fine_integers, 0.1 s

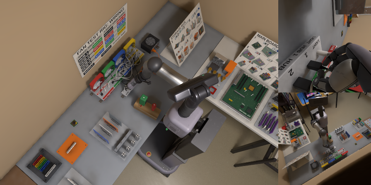R 493 -73 846, 57 0 -82, -1 100 0, 4, tips 15 27 90, 15 51 90, 5 36 61, -8 33 55. Base. Camera 73 456 2443, 19 -31 -93, -79 -61 5
49270,-7281,84629,-64,25329,32,374,1475,2717,8974,1523,5102,9017,549,3600,6098,-848,3347,5474,0,0,0

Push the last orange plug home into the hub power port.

49342,-7183,84793,-64,25308,-1,939,1473,2419,9073,1426,5644,9259,550,3673,6334,-851,3344,5513,-1,-2,0
